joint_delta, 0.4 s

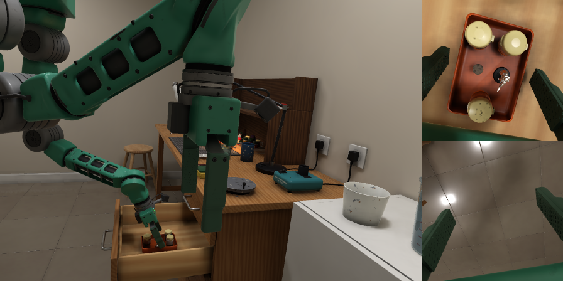R joints 40 -17 95 40 106 164 65, 358 -541 952, 0 0 -100, 0 -100 0, 104. L joints -28 -11 2 84 149 63 16, 401 76 527, 43 -1 -91, -1 -100 0, 104. Torso joints 377. Base. Camera 259 -865 1101, 31 93 -19, 95 -30 8

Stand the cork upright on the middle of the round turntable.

L508476517540497537470460 B500500500
